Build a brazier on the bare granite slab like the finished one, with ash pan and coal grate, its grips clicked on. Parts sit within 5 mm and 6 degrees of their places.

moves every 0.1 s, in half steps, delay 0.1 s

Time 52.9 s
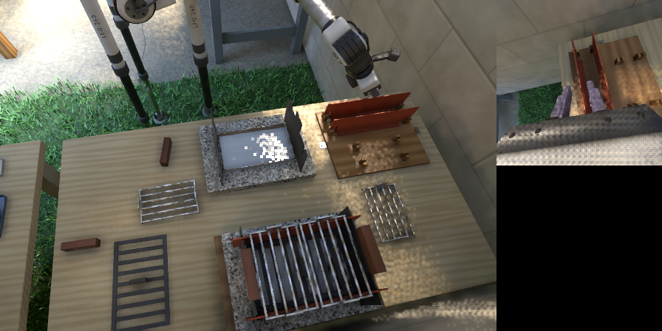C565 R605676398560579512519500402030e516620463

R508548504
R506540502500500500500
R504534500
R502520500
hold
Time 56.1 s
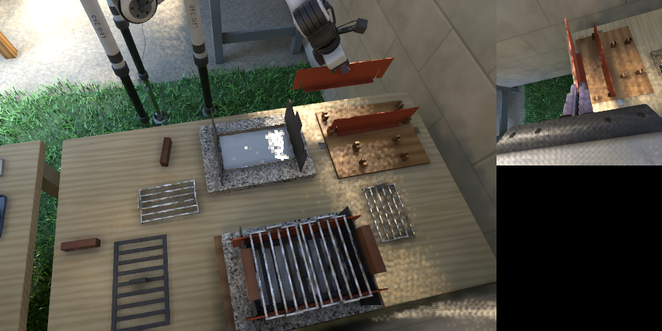C565 R574655401560579512519500402003e506603478

R400464486e494502514
R401470478498500500500
R401474470
R403482463
R405488457
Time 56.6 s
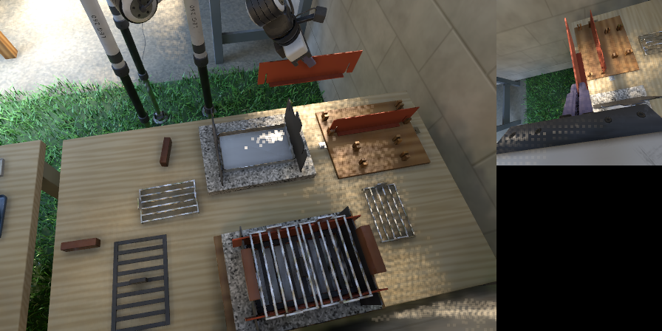C565 R547647397560579512519500402003e503599479

R406492453e522494449
R406494449e526498437
R408500447
R412506451
R431522462
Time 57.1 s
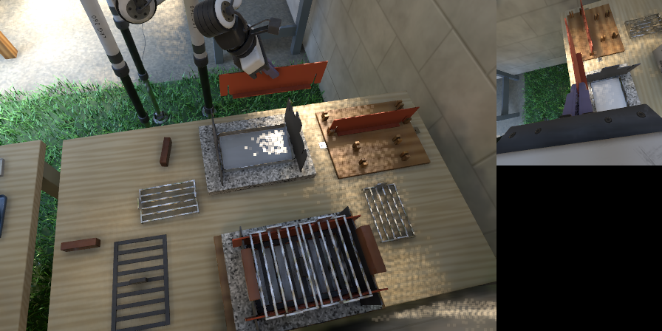C565 R522645384560579512519500402003e508596465

R453540472
R475546485
R488538494
R496520500
hold
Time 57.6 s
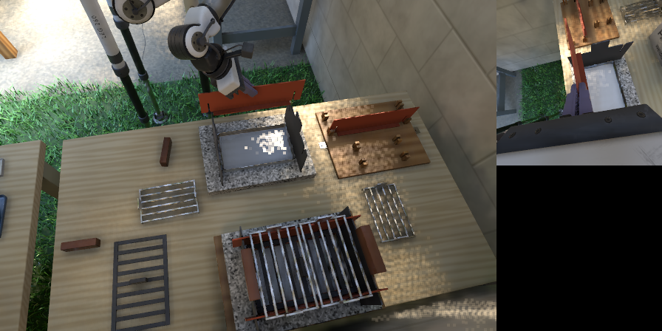C565 R511655378561579512519500402003e512597453

hold
hold
hold
R500502502
R502506504
R502510504
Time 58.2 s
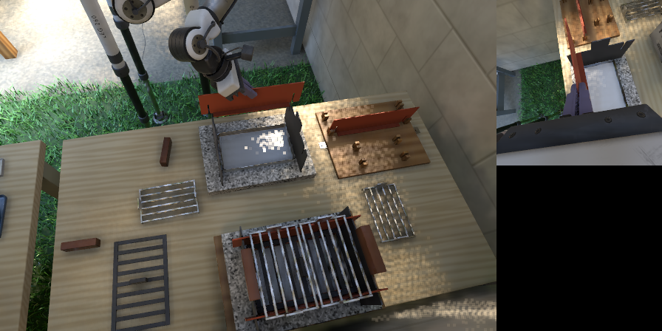C565 R511656378560579512519500402003e512598453

R500514502
R500516500
R500518500
R498522500
R498528500
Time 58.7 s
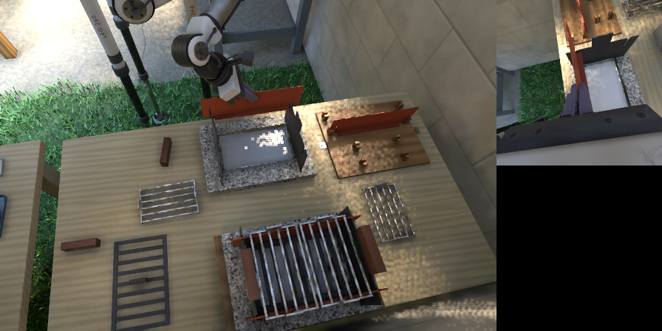C565 R512661379561579512519500402003e513600453

R500530500
R500530500
R498526500
R498524500
R500522500
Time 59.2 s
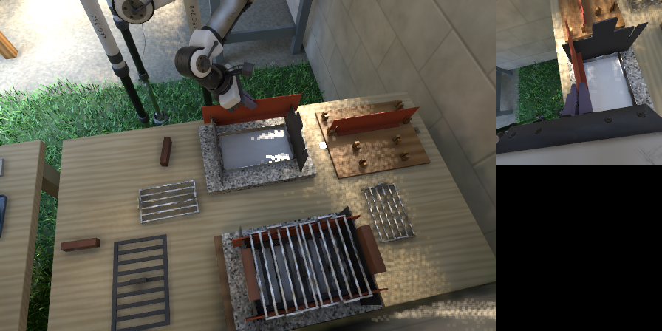C565 R512670379561579512519500402003e514604451

R500528500
R498538500
R498548498
R500548498500500504500
R500538498
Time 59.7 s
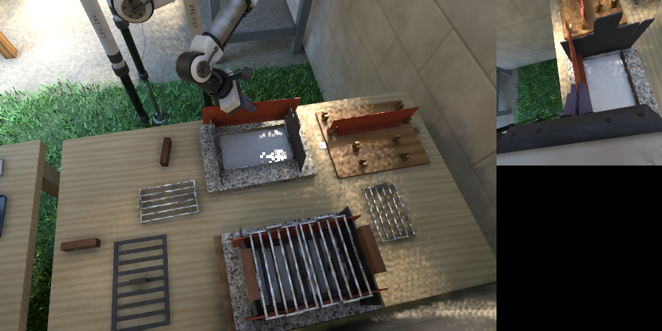C565 R512673379561578512519500402002e515606450

R500542498
R500546498
R500542498
R498540498
hold
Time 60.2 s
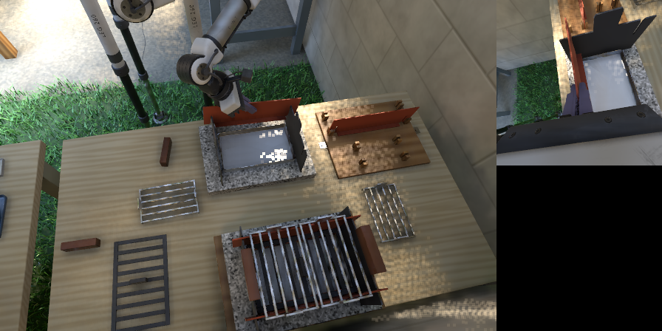C565 R512674379562578511519499402003e516607449

hold
R500522498
R500498498
R500478498
R500458498
R498446498498500500500
